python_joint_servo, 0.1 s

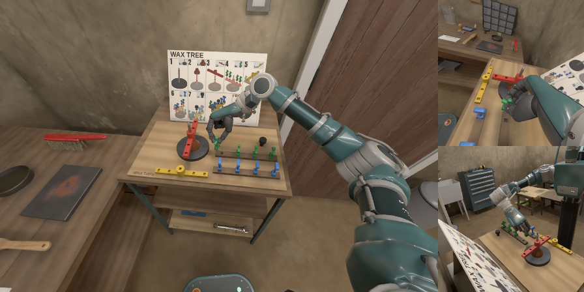R joints 67 40 -59 91 105 -74 -16, 523 -33 967, -33 20 -92, 41 91 5, 3, tips 15 39 123, 23 57 125, 6 56 124, -10 41 57, -22 41 52. Torso joints 657. Camera 132 -9 1376, 66 -5 -75, -8 -100 0
arm.servo_j([1.167, 0.695, -1.028, 1.580, 1.827, -1.294, -0.273])
arm.gripper.move(0.003)
arm.move_thumb(0.015, 0.039, 0.123)
arm.move_index(0.023, 0.057, 0.125)
arm.move_middle(0.006, 0.056, 0.124)
arm.move_ring(-0.010, 0.041, 0.057)
arm.move_little(-0.022, 0.041, 0.052)
torso.move(0.657)

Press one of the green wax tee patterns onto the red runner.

arm.servo_j([1.167, 0.739, -1.038, 1.708, 1.721, -1.183, -0.025])
arm.gripper.move(0.000)
arm.move_thumb(0.017, 0.056, 0.116)
arm.move_index(0.022, 0.050, 0.122)
arm.move_middle(0.006, 0.048, 0.120)
arm.move_ring(-0.010, 0.042, 0.056)
arm.move_little(-0.021, 0.042, 0.051)
